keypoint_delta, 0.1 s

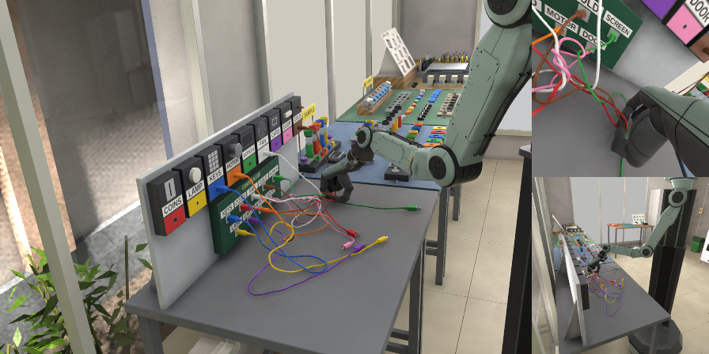R 177 688 1488, 0 100 -1, -73 1 69, 0, tips 23 46 129, 27 62 131, 8 54 75, -14 51 67. Base. Camera 1550, -3 36 93, 100 8 0

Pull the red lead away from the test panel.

R498502498500501502500501502t500508496i500492495m500499500r500500500
